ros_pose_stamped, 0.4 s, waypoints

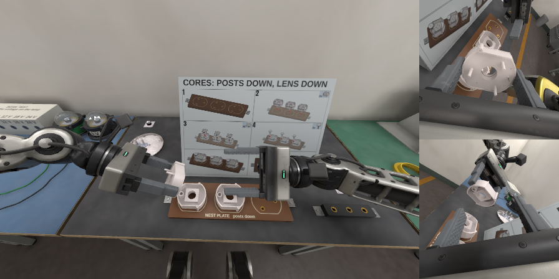R 285 -44 948, 0 100 0, 71 0 71, 77. L 281 87 924, -1 -86 -51, -89 -22 39, 75. Base. Head 0 46. Camera 121 0 1217, 70 0 -72, 0 -100 0
right_pose: {position: {x: 0.2846, y: -0.0437, z: 0.9478}, orientation: {x: -0.270, y: -0.653, z: -0.653, w: 0.271}}
right_gripper: {position: 0.0768}
left_pose: {position: {x: 0.2815, y: 0.0870, z: 0.9240}, orientation: {x: 0.739, y: -0.459, z: 0.253, w: 0.423}}
left_gripper: {position: 0.0748}
base: {forward: 0.0000, left: 0.0000, turn_left: 0.000}
head: {pan: 0.001, tilt: 0.799}

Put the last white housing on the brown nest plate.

right_pose: {position: {x: 0.2848, y: -0.0438, z: 0.9477}, orientation: {x: -0.270, y: -0.653, z: -0.653, w: 0.271}}
left_pose: {position: {x: 0.2844, y: 0.0300, z: 0.9416}, orientation: {x: 0.682, y: -0.316, z: 0.275, w: 0.600}}
left_gripper: {position: 0.0649}
